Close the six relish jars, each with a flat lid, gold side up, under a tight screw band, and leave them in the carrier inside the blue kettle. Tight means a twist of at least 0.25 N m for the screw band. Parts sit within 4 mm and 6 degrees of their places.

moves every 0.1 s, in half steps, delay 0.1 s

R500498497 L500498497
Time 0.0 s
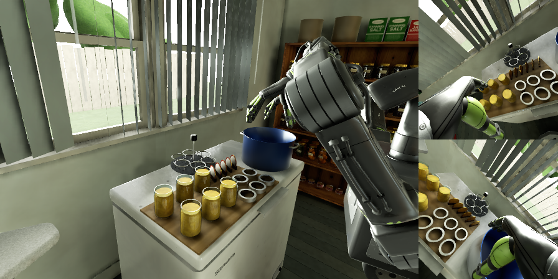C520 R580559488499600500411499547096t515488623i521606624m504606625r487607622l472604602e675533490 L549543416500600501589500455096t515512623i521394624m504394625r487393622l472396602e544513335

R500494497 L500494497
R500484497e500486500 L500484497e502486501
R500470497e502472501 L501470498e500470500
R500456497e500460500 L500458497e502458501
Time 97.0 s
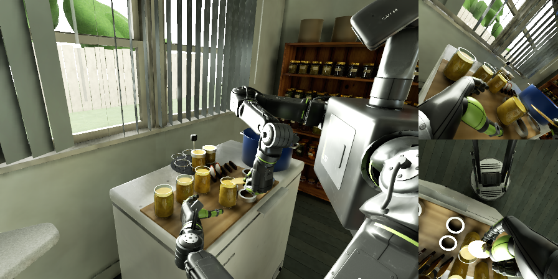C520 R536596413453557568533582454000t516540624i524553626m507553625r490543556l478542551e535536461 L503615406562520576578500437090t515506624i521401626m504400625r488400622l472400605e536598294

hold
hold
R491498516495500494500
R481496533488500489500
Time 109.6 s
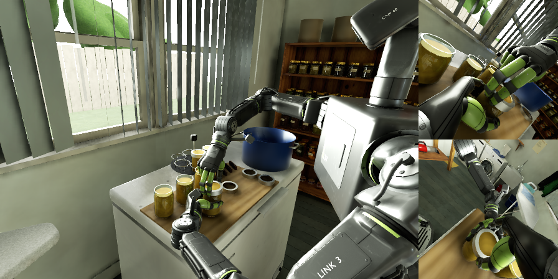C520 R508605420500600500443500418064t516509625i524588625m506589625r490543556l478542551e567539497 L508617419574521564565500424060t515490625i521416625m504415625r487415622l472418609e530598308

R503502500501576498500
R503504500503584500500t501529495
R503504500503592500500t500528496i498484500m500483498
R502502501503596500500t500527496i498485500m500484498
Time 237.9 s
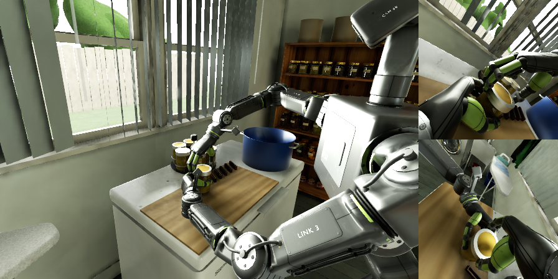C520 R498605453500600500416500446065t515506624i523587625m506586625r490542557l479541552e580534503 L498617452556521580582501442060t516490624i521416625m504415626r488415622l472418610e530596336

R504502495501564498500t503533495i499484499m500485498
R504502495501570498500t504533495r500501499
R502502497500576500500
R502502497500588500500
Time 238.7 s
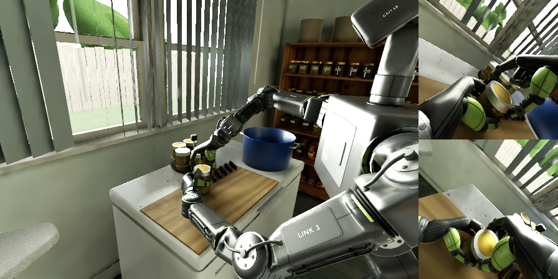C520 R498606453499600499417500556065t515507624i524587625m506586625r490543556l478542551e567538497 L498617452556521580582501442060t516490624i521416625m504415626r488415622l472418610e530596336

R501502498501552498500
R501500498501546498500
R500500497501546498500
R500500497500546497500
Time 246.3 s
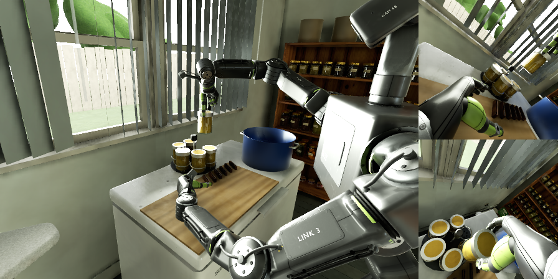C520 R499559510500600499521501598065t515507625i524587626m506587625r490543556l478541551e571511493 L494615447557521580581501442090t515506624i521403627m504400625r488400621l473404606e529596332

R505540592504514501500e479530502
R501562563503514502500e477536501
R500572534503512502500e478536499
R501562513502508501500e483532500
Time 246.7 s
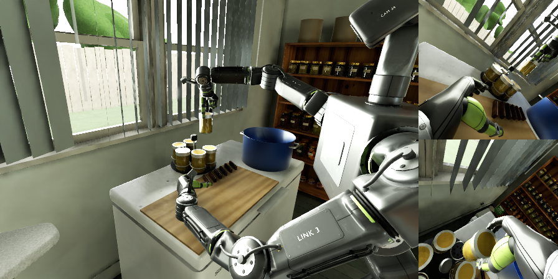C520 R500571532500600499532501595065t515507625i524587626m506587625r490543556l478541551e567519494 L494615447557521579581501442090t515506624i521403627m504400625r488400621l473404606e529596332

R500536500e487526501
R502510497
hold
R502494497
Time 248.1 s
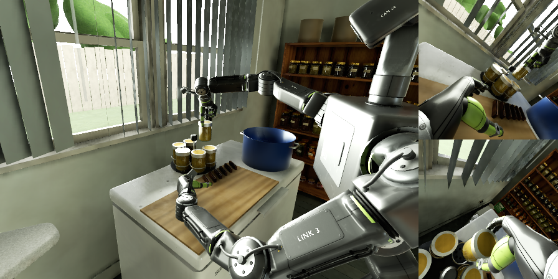C520 R499579533500600500535500594065t515507625i524587626m506587625r490543556l478541551e567522494 L494615447557521579581501442090t515506624i521403627m504400625r488400621l473404606e529596332

R504520495502500501500
R505544496500500503500
R504562498
R502570497t502535494i498483499m500483497
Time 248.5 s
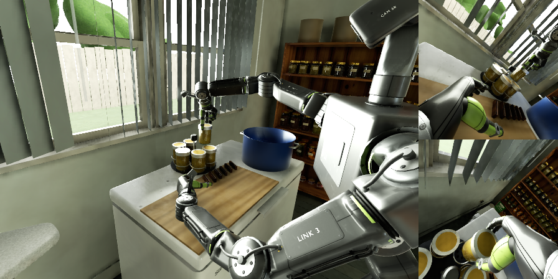C520 R500587533499600500535500594065t515507625i524587626m506587625r490543556l478541551e567526495 L494615447557521579581501442090t515506624i521403627m504400625r488400621l473404606e529596332

R502566497
R502552497
R502540497t502531495i498484499m501485497
R504532495t502529496i498486499m501486498
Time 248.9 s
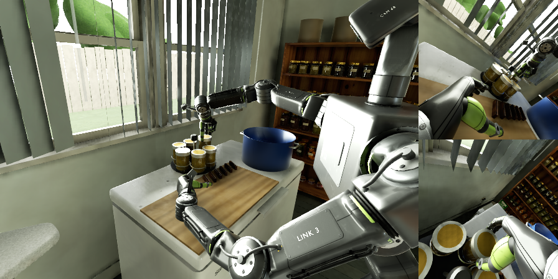C520 R499601533499600500535500594065t516507625i524587626m506587625r490543556l478541551e565532495 L494615447557521579581501442090t515506624i521403627m504400625r488400621l473404606e529596332

R505526496t501523497i498489499m501489498
R502514497t501519499i498491500m501491499
R502508497t500510500i499495500m500495500
Rt500501500i500499500m500499500
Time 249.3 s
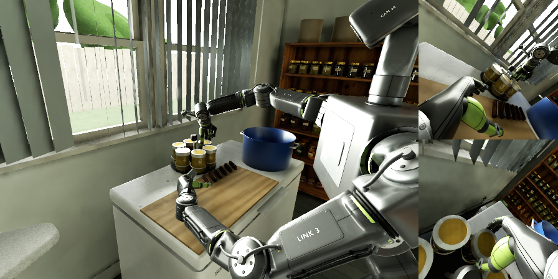C520 R500607533499600500534500594066t516507625i524588625m506587625r490543556l478541551e564535495 L494615447557521579581501442090t515506624i521403627m504400625r488400621l473404606e529596332

Rt500499500i500502500m500502500
R504500498t500497500i500504500m500504500
Rt499494500i500506500m500506500r500499502l500499501
R502498497i500505500m500504500r500498504l500499503
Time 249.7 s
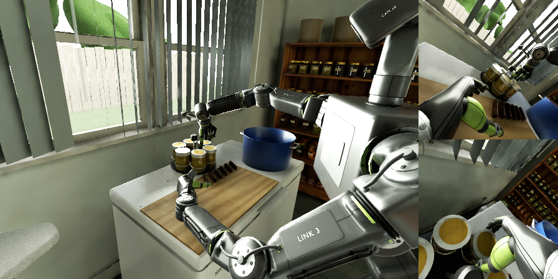C520 R500607533499600500534500594072t516504625i524591625m506590625r490543556l478541551e564535495 L494615447557521579581501442090t515506624i521403627m504400625r488400621l473404606e529596332

Rt499497500i500501500r500497505l500499503
R502494497t499500500r500499506l501499506 L502494494
R502488497l500500504 L507490487
R502476497500498500500r500500504l500500503 L514482481
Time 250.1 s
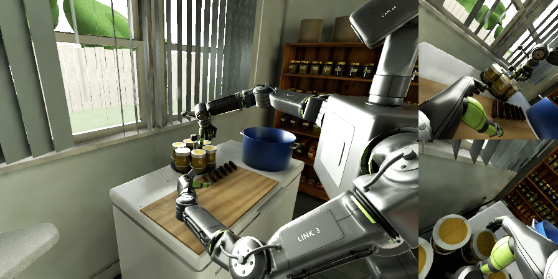C520 R500607533499600500534500594079t515500625i524593625m506593625r490541562l478540556e564535495 L494615446557521579581501442090t515506624i521403627m504400625r488400621l473404606e529596331

R501456496500494500500l500500502 L521474471
R496434492500486500500t500504500i500495500m500495500r500499502l501499502 L524470463
R487416481500470500500l501499502 L527468460
R475414467501452498500t500511500i500488500m500488500r500500501 L528466461
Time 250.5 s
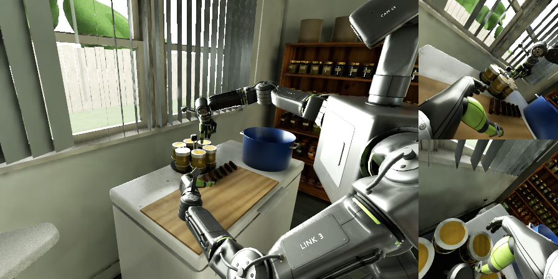C520 R499597532499600500526501596074t515502625i524590625m506591625r490540565l479539559e568529497 L499610440557521580581501442090t515506624i521403627m504400625r488400621l473404606e526594319

R460430449501440498500t500511500i500495500m500495500 L527466463
R449454441500438500500i500495500m500495500 L527468463
R451482445500448500500t500503500i500497500m500497500 L527470463
R465500457500464500500i499498500m500498500 L527468463
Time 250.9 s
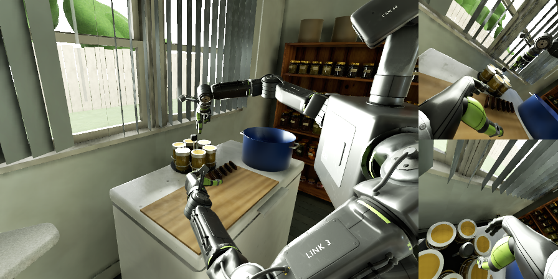C520 R489584522500600500484500599056t515513625i524583625m506583625r490540566l479539559e570526497 L504603432557521580581501442090t515506624i521403627m504400625r488400621l473404606e523589308

R485508477500482500500t500508499i499494500m500494499r500500498l500500499 L527468463e483464455
R497504490t500501500i500499500m500498500r499500500l501500500e495496496 L527466463e484460457
Rm500499500r500500501l500500501 L527466463e487460461
Rm500502500r500500501l500500501 L525470466e490466466
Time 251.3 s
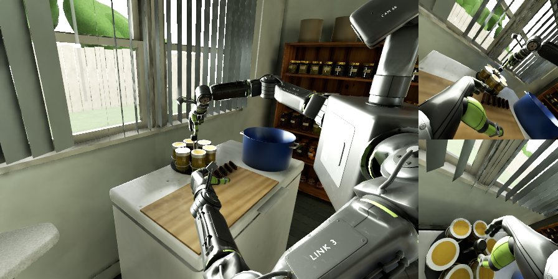C520 R486586518500600500472500596047t515517624i523578625m506579625r490540565l479539559e570526497 L509597426556521580581501442090t515506624i521403627m504400625r488400621l473404606e520583300

Rt500498500i500501500 L519478474e493476475
L512486484e497486488
hold
hold
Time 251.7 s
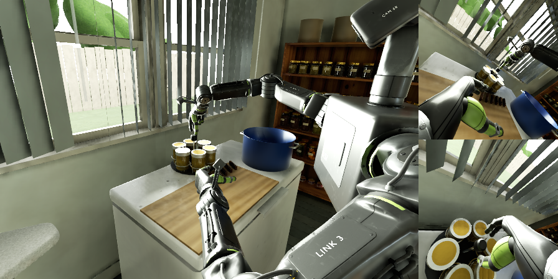C520 R486586518500600500472500596052t515513625i524580625m506581625r490540566l479539560e570525497 L513593420557521580581501442090t515506624i521403627m504400625r488400621l473404606e518576294

L503498500501500498500
hold
hold
L502496497
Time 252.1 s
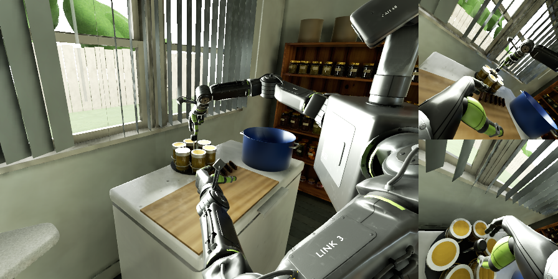C520 R486586518500600500472500596052t515513625i524580625m506581625r490540566l479539560e570525497 L513593420557520580581501442090t515506624i521403627m504400625r488400621l473404606e519576294

R501502498t500501500i500499500m500499500
R501510498
R501524498t500503500
R501538498t501510499i500496500m500496500r500500498l500500498
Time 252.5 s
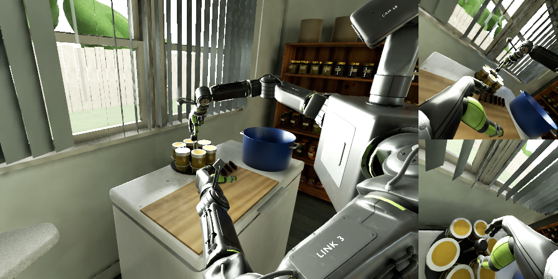C520 R486588518500600500472500596051t515514625i524579625m506580625r490540566l479539560e569526497 L513593420557520580581501442090t515506624i521403627m504400625r488400621l473404606e519576294

R503546500t500505500i500495500m500495500r500500499l501500500
R503546500t500504500i500495500r500500501
R502536497t499503500i500495500m500495500r500500501l500500501
R501524496i500495500m500496500
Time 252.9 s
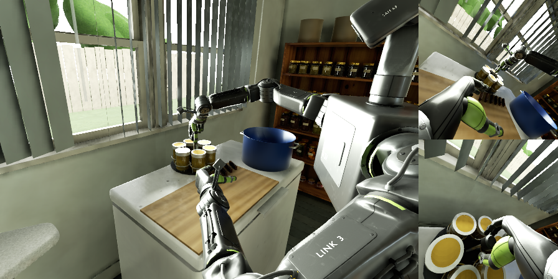C520 R486599518500600500472500596039t515520624i524574625m506575625r490540566l479539560e568531497 L513593420557520580581501442090t515506624i521403627m504400625r488400621l473404606e519576294

R502512497t500504500i500495500m500496500
Rt500503500i500495500m500496500
Rt500504500i500495500m500496500
Rt500504500i500495500m500496500
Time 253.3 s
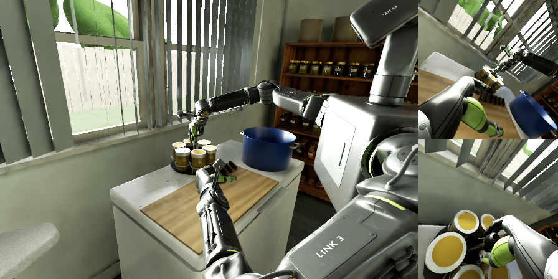C520 R486601518500600500472500596030t515524624i524568625m506570625r490540566l478539560e568532497 L513593420557520580581501442090t515506624i521403627m504400625r488400621l473404606e519576294

Rt500504500i500495500m500496500
Rt500504500i500495500m500496500
Rt500504500i500494500m500496500
Rt500504500i500494500m500496500
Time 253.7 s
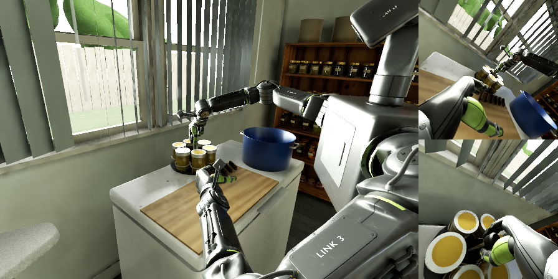C520 R486601518500600500472500596020t515529624i524562626m506565625r490540566l478539560e568532497 L513593420557520580581501442090t515506624i521403627m504400625r488400621l473404606e519576294

Rt500504500i500494500m500496500
Rt500504500i500499500m500496500
Rt500504500m500495500
Rt500499500m500495500
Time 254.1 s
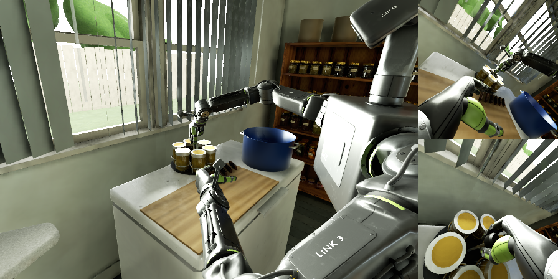C520 R486601518500600500472500596012t515532625i524559626m506560625r490540566l478539560e568532497 L513593420557520580581501442090t515506624i521403627m504400625r488400621l473404606e519576294

Rm500495500
R501498498m500495500
Rm500495500
Rt500502500i500498499m500497500
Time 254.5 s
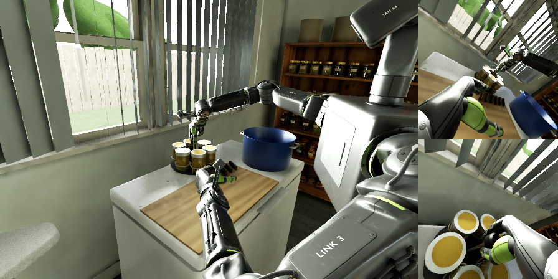C520 R486601518500600500472500596010t515531625i524559626m506553625r490540566l478539560e568532497 L513593420557520580581501442090t515506624i521403627m504400625r488400621l473404606e519576294

Rt501514496i498492497m500496497r500500499l501500499
Rt502525491i498487495m499492494r500500497l501500497
Rt502524490m499491494
Rt502521492i498488496r500500497
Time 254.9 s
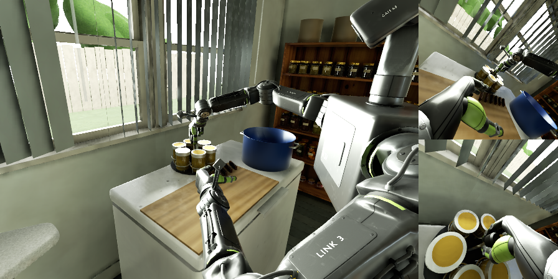C520 R486601518500600500472500596000t515538623i524556624m505549622r490540564l479539557e568532497 L513593420557520580581501442090t515506624i521403627m504400625r488400621l473404606e519576294

Rt502522491i497487495r500500497l501500497
Rt503524489i496485494m500494497
Rt504528487i496483493m500492497r500500497
R501490498r500500497l500500498
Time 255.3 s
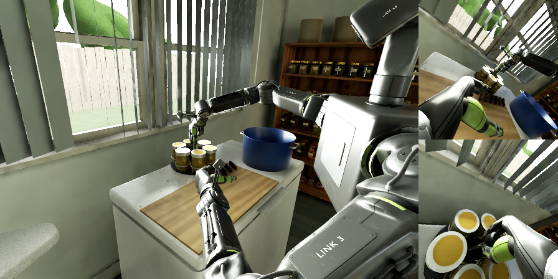C520 R486601518500600500472500596000t515539622i525555624m506548622r490540561l479539555e568532497 L513593420557520580581501442090t515506624i521403627m504400625r488400621l473404606e519576294

R500488500t503527487l500500498
R498482499m498492495r500501497l500501498
R498472499
R498458499e504480498
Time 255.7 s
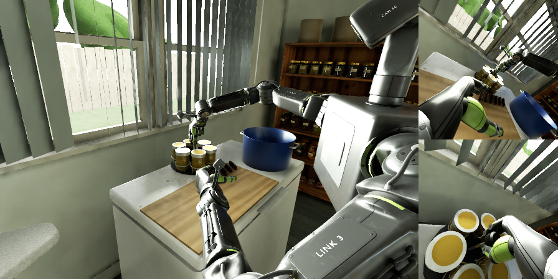C520 R486601518501600500472501596000t515538622i527554624m505548622r490540558l479540552e568532497 L513593421557520580581501442090t515506624i521403627m504400625r488400621l473404606e519576294

R500440500t504528487i494488495m500491495r499501499l500501499
R501416498
R505396494
R515372493t505528486i496485493r500502499l500501499
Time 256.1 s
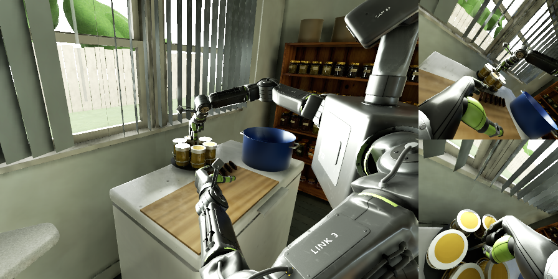C520 R486594519501600499472501596000t515539622i524556625m503549622r490541557l479541552e569529497 L512593421557521580581500442090t515506624i521403627m504400625r488400621l473404606e519576293

R524372498
R533382502e528466506
R545394503e536472509
R551392505e540476509
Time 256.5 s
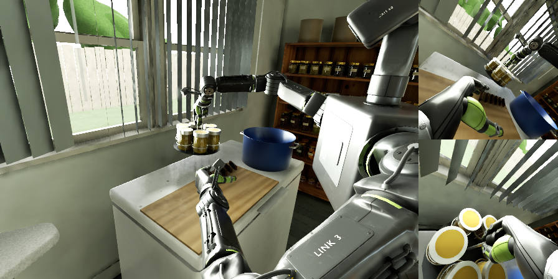C520 R493572520501600499472501596000t516540622i524555624m503548622r490543556l478542551e578522500 L513593420557520580581501442090t515506624i521403627m504400625r488400621l473404606e519576293

R554394504e541478508
R559404503e546484508
R568420505e553494512
R580438506e564508514
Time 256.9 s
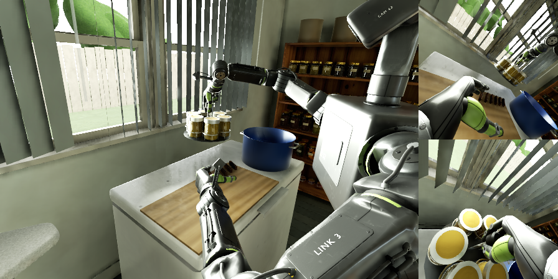C520 R504558522500600499472501596000t516540622i524555624m503548622r490543556l478542551e587520502 L513593421557520580581501442090t515506624i521403627m504400625r488400621l473404606e519576293

R590456509e573524516
R598468512e578538515
R599470513e576546511
R598470512e575548505
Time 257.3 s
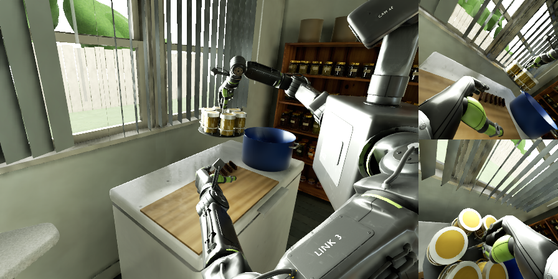C520 R527555526500600499472501596000t516540622i524555624m503548622r490543556l478542551e608529507 L513593421557521580581501442090t515506624i521403627m504400625r488400621l473404606e519576293

R596468510503498500500
R595468509
R596468510502500501500
R598468512e551566488
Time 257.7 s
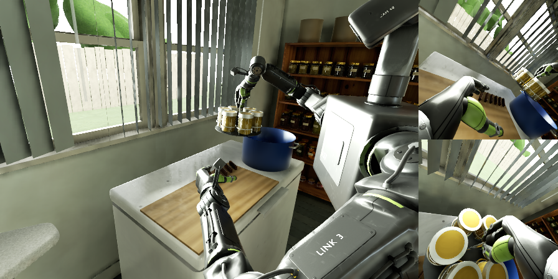C520 R546554529500600500472501596000t516540622i524555624m503548622r490543556l478542551e619538506 L513593421557521580581501442090t515506624i521403627m504400625r488400621l473404606e519577293

R598470512e539554487
R595472512e545538483
R593472511e548520481
R586472508e550512479
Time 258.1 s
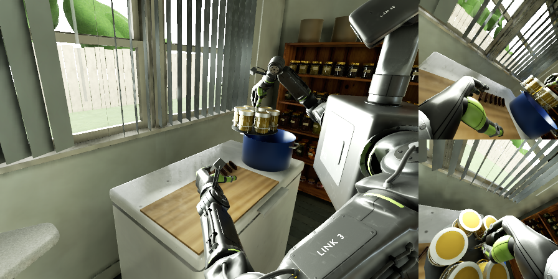C520 R567553533500600499472501596000t516540622i524555624m503548622r490543556l478542551e631552502 L513593421557521580581501442090t515506624i521403627m504400625r488400621l473404606e519577293

R573474506e543504482
R556476504e536496484
R542478503e529492487
R529478501e523490489
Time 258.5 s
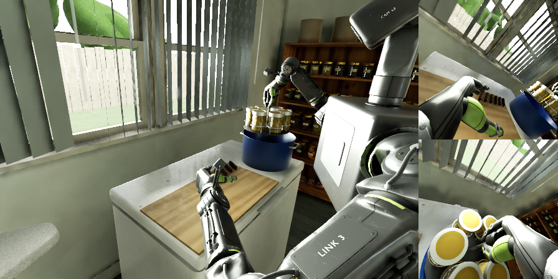C520 R583553536500600499472501596000t516540622i524555624m503548622r490543556l478542551e644555496 L513593421557521580581501442090t515506624i521403627m504400625r488400621l473404606e519577293

R520478500e515492493
R512478497
R506476495
hold
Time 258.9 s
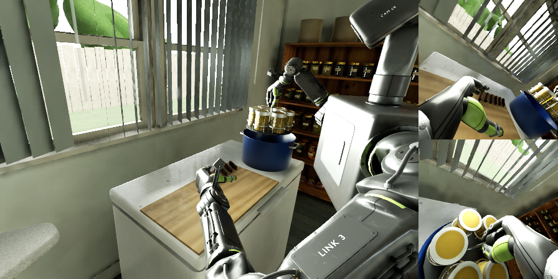C520 R585554537500600499472501596000t516540622i524555624m503548622r490543556l478542551e647554495 L513593421557521580581501442090t515506624i521403627m504400625r488400621l473404606e520577293

hold
hold
hold
hold
